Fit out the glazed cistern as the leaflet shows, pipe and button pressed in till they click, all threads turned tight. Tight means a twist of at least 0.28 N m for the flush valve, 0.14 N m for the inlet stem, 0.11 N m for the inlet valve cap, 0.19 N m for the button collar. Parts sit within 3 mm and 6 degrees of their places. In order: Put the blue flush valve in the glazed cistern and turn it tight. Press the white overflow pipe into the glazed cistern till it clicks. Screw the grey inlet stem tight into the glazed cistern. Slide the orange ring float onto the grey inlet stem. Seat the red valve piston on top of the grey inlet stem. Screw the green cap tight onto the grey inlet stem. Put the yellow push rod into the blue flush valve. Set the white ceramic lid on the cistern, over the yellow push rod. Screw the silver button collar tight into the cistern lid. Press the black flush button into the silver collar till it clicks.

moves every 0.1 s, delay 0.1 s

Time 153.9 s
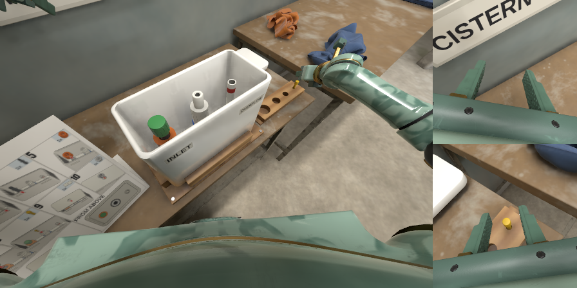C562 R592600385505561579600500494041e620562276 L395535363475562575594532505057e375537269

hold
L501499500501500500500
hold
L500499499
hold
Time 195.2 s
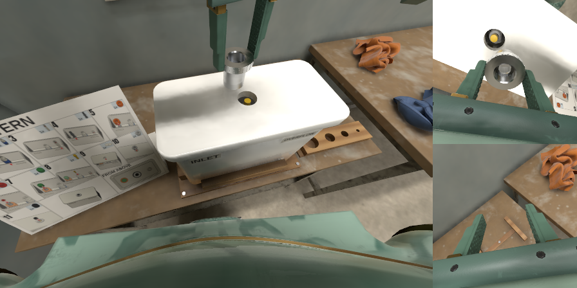C562 R603535369525557578595499470060e629530271 L510537308499600499414499448055e442483286

L509512497501491500500
L502507499500495500500
hold
hold
hold
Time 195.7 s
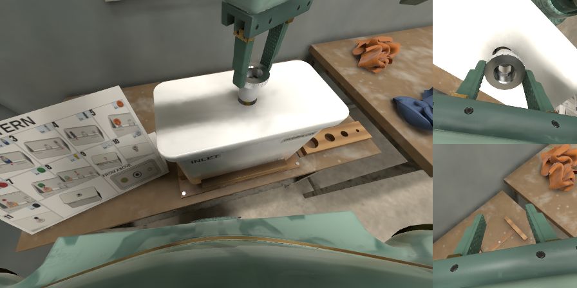C562 R603535369525557578595499470060e629530271 L516542306500600500422500437055e447484286

L501502501
L501504502
L501504502
L501504501
L501505500
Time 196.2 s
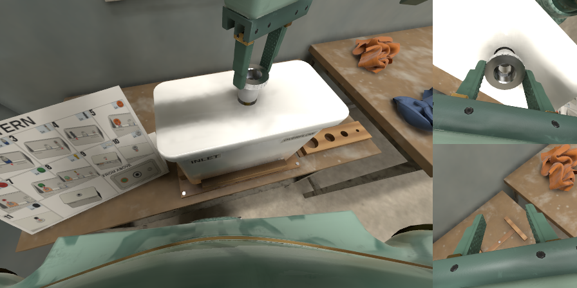C562 R603535369525557578595499470060e629530271 L516543307500600500422500437055e447484287

L500506499
L500505499
L500505499
L500505499
L500505500
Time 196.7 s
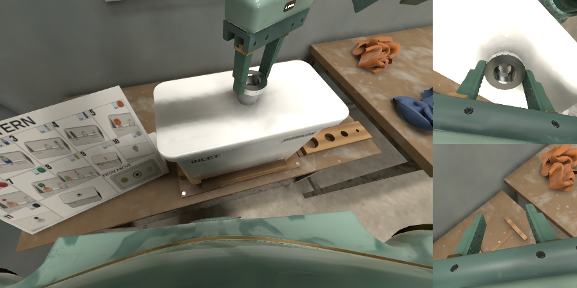C562 R603535369525557578595499470060e629530271 L517547307500600500422500437055e447486288

L500505500
L500505499
L499505499
L499505499
L500506500
